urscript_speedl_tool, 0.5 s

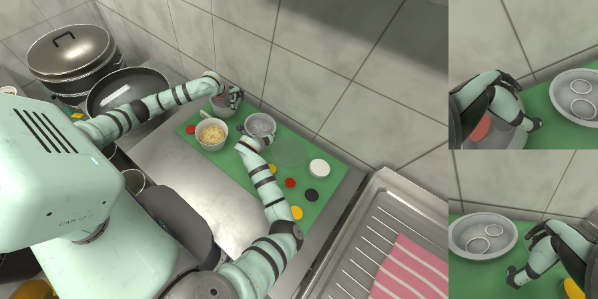R 139 742 460, -8 88 47, 97 -5 25, 39, tips 13 4 97, 12 75 98, 5 37 62. L 47 697 620, 30 93 -19, -51 -1 -86, 40, tips 13 -3 103, 12 -73 98, 5 -37 62. Base. Camera 803, -2 87 49, 100 3 0

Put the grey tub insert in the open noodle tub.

speedl(in_tool([0.028, 0.068, 0.005, 0.28, -0.15, -0.57]), a=5) # right
rq_move(128) # right
set_thumb([0.000, 0.000, 0.000]) # right
set_index([0.000, 0.000, 0.000]) # right
set_middle([0.000, 0.000, 0.000]) # right
speedl(in_tool([0.042, 0.021, 0.116, 0.06, -0.20, -0.12]), a=5) # left
rq_move(128) # left
set_thumb([0.000, -0.003, -0.003]) # left
set_index([0.000, -0.001, 0.000]) # left
set_middle([0.000, 0.000, 0.000]) # left
set_base([0.000, 0.000, 0.000])
